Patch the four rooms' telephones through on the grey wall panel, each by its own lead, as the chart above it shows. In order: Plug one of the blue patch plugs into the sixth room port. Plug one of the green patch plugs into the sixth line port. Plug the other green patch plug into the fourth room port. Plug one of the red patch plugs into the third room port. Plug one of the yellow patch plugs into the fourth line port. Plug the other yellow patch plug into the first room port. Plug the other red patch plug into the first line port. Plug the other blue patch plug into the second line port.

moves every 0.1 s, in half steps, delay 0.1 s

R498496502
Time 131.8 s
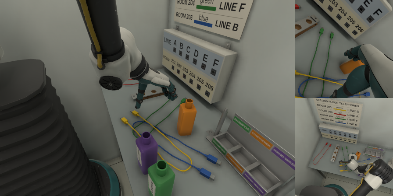C537 R501576350500600500586500550096t515488623i521606624m504606625r487607622l472604602e475462291

B498501505
B494502516
B488504531
R494496501 B482506546
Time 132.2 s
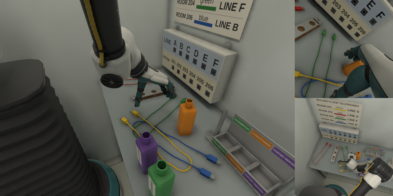C537 R498576356499600500584500554096t515488623i521606624m504606625r487607622l472604602e475462296

B478508557
B475509565
B474509569
B473509570
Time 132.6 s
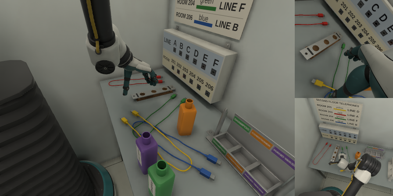C537 R482576376500600500572500569096t515488623i521606624m504606625r487607622l472604602e471462313

B475508565
B478507557
B482506547
B488504533
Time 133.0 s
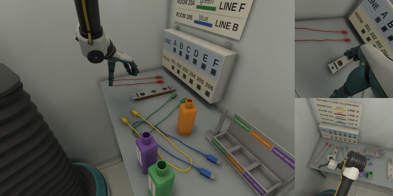C537 R466576391500600500560500580096t515488623i521606624m504606625r487607622l472604602e467462325

B494502517
hold
hold
hold
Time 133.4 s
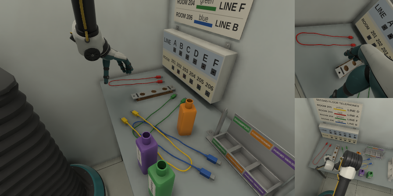C537 R462576394500600500556500583096t515488623i521606624m504606625r487607622l472604602e464462330

hold
hold
E497499
E479494
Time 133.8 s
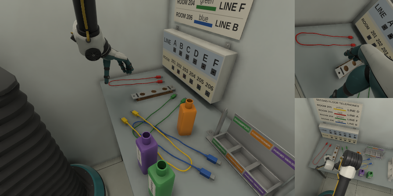C537 R462576394500600500556500583096t515488623i521606624m504606625r487607622l472604602e464462330

E449484
E418475
E402470
E406472
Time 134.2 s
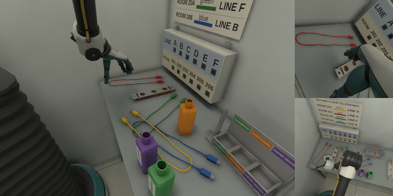C537 R462576394500600500556500583096t515488623i521606624m504606625r487607622l472604602e464462330

E432479
hold
hold
hold
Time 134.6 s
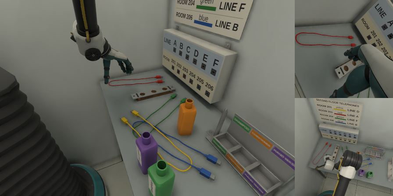C537 R462576394500600500556500583096t515488623i521606624m504606625r487607622l472604602e464462330

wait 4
R498496500
R502494500502502498500
R512488501504506498500
R520482502508510499500
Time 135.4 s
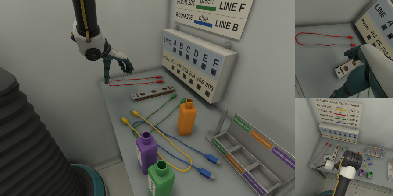C537 R463575394500600500557500582096t515488623i521606624m504606625r487607622l472604602e464462330

R530476503512512497500
R536470502515516496500
R546462501519520494500
R553458498521522494500
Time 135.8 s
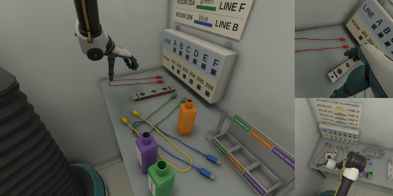C537 R469571395502600508564492577096t515488623i521606624m504606625r487607622l472604602e466463324

R561454495523526495500
R568448490527530493500
R570446484529532493500
R573446476531534493500
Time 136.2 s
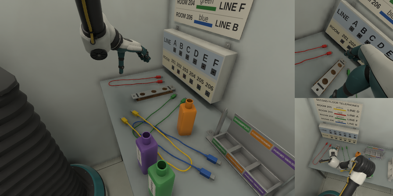C537 R483562395509597524576478561096t515488623i521606624m504606625r487607622l472604602e468466311

R576444470533536496500
R577446462535540496500
R574450454535540496500
R573454446535542496500
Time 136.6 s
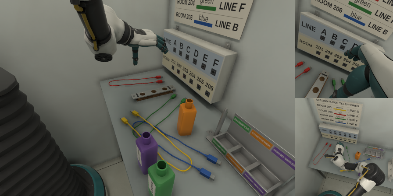C537 R499551390520588542588464532096t515488623i521606624m504606625r487607622l472604602e469474294

R569460439534542498500
R564468435536544500500
R556476430536544500500
R548484429534544502500
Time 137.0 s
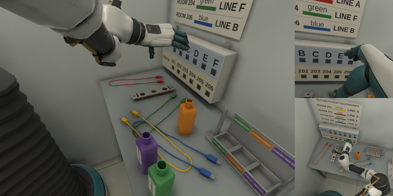C537 R515542378536575555592460494096t515488623i521606624m504606625r487607622l472604602e467488278

R542494428534544504500
R536502432534542504500
R527512437532540506500
R519518440529538507500
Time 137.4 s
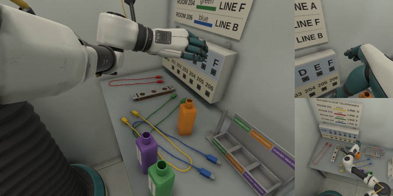C537 R527541361554561558583471453096t515488623i521606624m504606625r487607622l472604602e461510268

R512522445527536507500
R507528453525534509500e468584496
R503530460523530509500e472572503
R496532467521528508500e471568507
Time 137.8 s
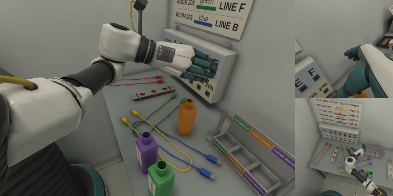C537 R530545350564555555571485431096t515488623i521606624m504606625r487607622l472604602e456524266

R493530473519526508500
R492530479517522510500
R492526485513518508500
R491522489511516507500
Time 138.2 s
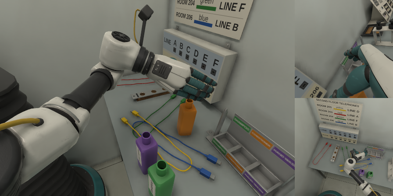C537 R529553343570552549557502418096t515488623i521606624m504606625r487607622l472604602e449538269

R491518495509514507500
R492512497506510505500
R494508499504506502500
hold
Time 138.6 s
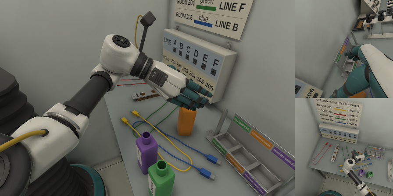C537 R528557341572552546549509413096t515488623i521606624m504606625r487607622l472604602e446545272

R498500502
hold
hold
hold
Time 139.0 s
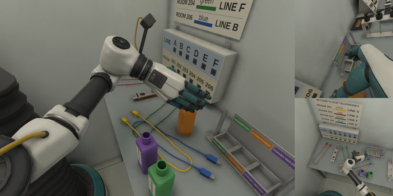C537 R528557341572552546548510413096t515488623i521606624m504606625r487607622l472604602e446545272

hold
hold
R497494506
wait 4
Ri499500500m500490500r500497501
Ri497500500m500466493r500476499l501488505
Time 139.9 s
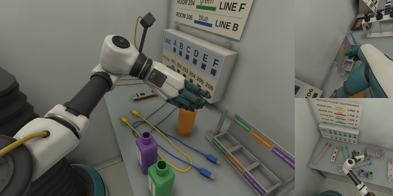C537 R527557342572552546548510413096t515488623i521606624m504606625r487607622l472604602e446546272

Ri495500500m501445471r501442481l505457504
Ri495500500m502450457r502439455l507437481
Rm502471461r503460449l506449455
Rm501491478l502476457
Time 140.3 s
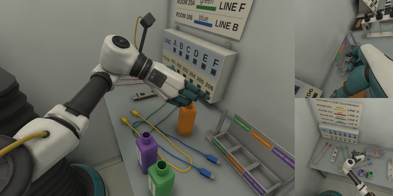C537 R527557342572552546548510413076t515488623i517605624m505553600r488552604l476563606e446546272

Rm501498492r501499487l500498476
Rm500500494l500500494
Rm500500496r500501496l501500496
hold
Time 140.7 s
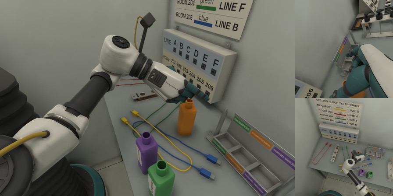C537 R527557342572552546548510413072t515488623i515605624m506544576r490540570l478538563e446546272

Rr500500498
Rr500500499
Rt500505502i500490502
R501500494500506502500t500512502i500483502
R504506482498514504500t500511501i500484501
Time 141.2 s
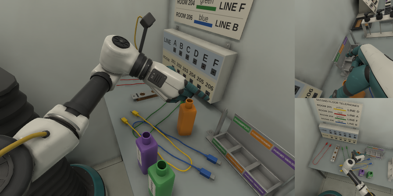C537 R527557342572552546548510413070t515488623i515604624m506544575r490540566l479539560e446546272

R506512468495522507500t500512500i500489500
R509518459493530511500t500509500i500489500
R509520453492534513500t500511500i500488500
R509522453492534515500t500512500i500488500
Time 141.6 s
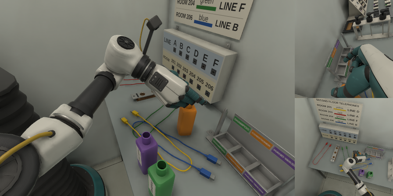C537 R529561333575558531531509405044t515505625i515583626m506544575r490540566l479539560e446550278

R510524451492534515500t500510500i500488500
R510528451492534515500t500510500i500495500
R509536453492534517500t500509500i500495500
R509548455494534519500t500505500i500498500
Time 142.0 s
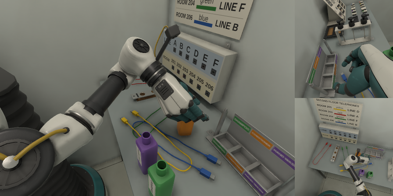C537 R532566323574566512510507401027t515516625i515571626m506544574r490540566l479539560e446552282

R507562457494532519500t500507499i501488498m500500499r500500499l500501499
R505572460496530520500t500504500i500499500m500499500r499500500l500501500
R506576466496524518500t501511498i501490498m500500499r500500499l500500499
R507574477499518512500t500501500i499505501m500500501r500500501l500500501
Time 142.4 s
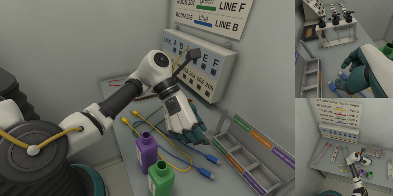C537 R534582312562578491483502401015t515524624i516565625m506543574r490540566l479539559e446557294

R506560487499510506500
R505542494
R502518500
hold
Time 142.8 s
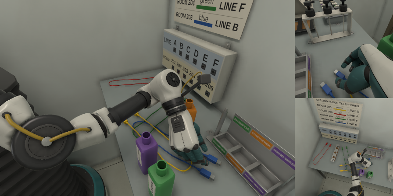C537 R535594309558580486477500403015t515525624i515568626m506544575r490540566l479539560e445559298

R498496500
hold
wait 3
R498496498
hold
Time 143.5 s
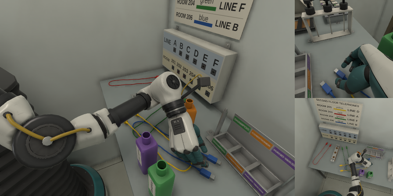C537 R535595309558580486477500403016t515525624i515568626m506544575r490540567l479539560e445559299

hold
hold
R497512492
R498528484
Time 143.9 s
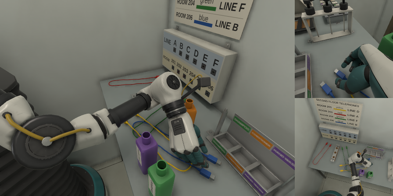C537 R535596308559580486477500403016t515525624i515568626m506544575r490540567l479539560e445559298

R500538482
R502538484
R501532490
R500524496
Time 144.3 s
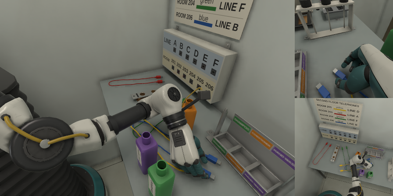C537 R536604305558580486477500403016t515525624i515568626m506544575r490540567l479539560e443561298

R500512502
hold
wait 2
R498498500
R498500500
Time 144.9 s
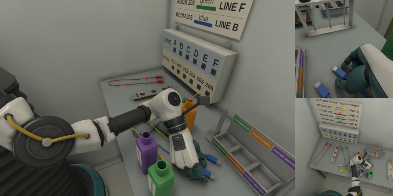C537 R536606305558580486477500403016t515525624i515568626m506544575r490540567l479539560e443561300

R498502500
R498502500
R498504500
R498504500
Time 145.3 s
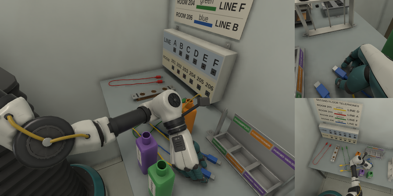C537 R536607305559580487477500403016t515525624i515568626m506544575r490540567l479539560e443561300

R498504500
R498496502
hold
hold
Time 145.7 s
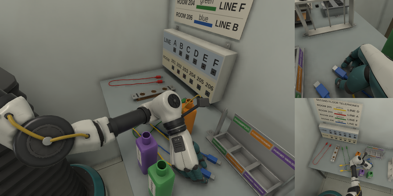C537 R536607305559580486477500403016t516525624i515568626m506544575r490540567l479539560e443561300

hold
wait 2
R498494500
R498492500500502498500t500505500i500494500
R498492500
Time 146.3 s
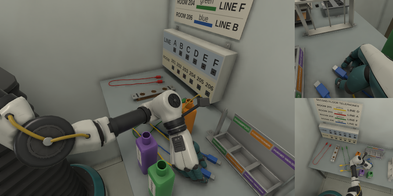C537 R536607305559580486477500403016t515525624i515568626m506544575r490540567l479539560e443561300

Ri500493500
Rt499504500i500494499
Rt499503500
Rt499501500i500498500
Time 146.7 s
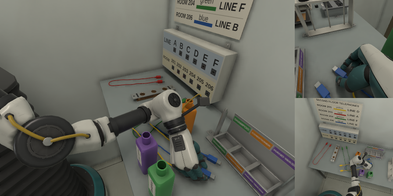C537 R536607305559580486476501403007t515530624i515561626m506544575r490540567l479539560e443561300

Rt501510497i502489497m500500498r500500498l500500498
Rt503521492i504478491m500500497r500500497
Rt503519493i504480492r500500498
Rt501505499i501495498m500500501r500500501l500500501
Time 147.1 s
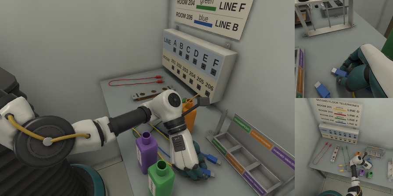C537 R536607305559580486476501403003t515533624i516558625m506544573r490540564l478539558e443561300

Rt500497501i499503501r500500502l500500502
Rt499495501i498505500r500500502
Rm500500501
Rt500497500i499503500
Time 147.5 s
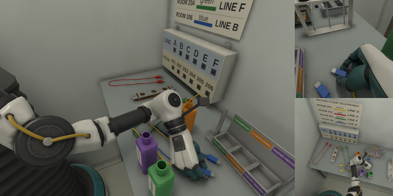C537 R536607305559580486476501403008t515529624i516562626m506544574r490540566l478539560e443561300

Rt501500500i499503500
hold
Rt500506500i500494500l501500499
Rt500506500i501495500
Ri501494500
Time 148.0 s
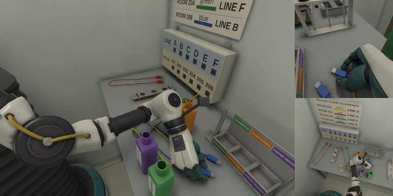C537 R536607305559580486476501403006t515531625i515561626m506544575r490540566l479539560e443561300

Rt500501499
Rt501512496i502486495m500500498r500500498l500500499
Rt502523491i504476490m500500497r500500497l500500497
Rt504531487i506470485m500500497
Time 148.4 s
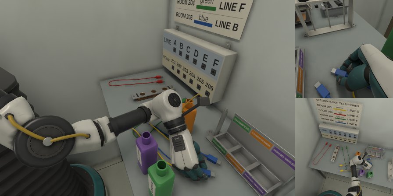C537 R536607305559580486476501403004t515533624i516558625m506544573r490540565l479539558e443561300

Ri505472486m500500497r500500497
Ri505471485m500500497r500500497l501501498
Rm500500497l501501498
Rm500500497r500500497l501501498
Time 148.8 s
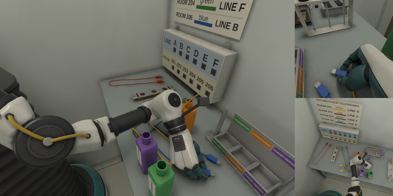C537 R536607305559580486476501403002t514534624i516558625m506544570r490540562l479540556e443561300

Rm500500497r500500497l500500498
hold
R498484504m500500497r500501497l500500498
R495466507498500502500
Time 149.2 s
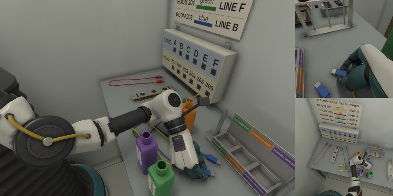C537 R536607305559580486476501403003t514534624i516558625m507544567r491540559l479540553e443561300

R494444513498498502500
R494424521496496502500t506530487i506472486m500501498r499501499l500501499
R489414527492490497500
R484406530487484492500
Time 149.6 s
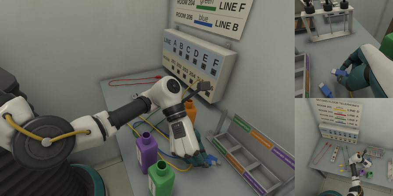C537 R535594308559580485479498402003t514534624i516558625m507545564r490541557l479541552e445560298

R476404532481480488500m500500499r500501499l500501499
R472408537482476484500
R464418550486474480500
R454434565492474483500
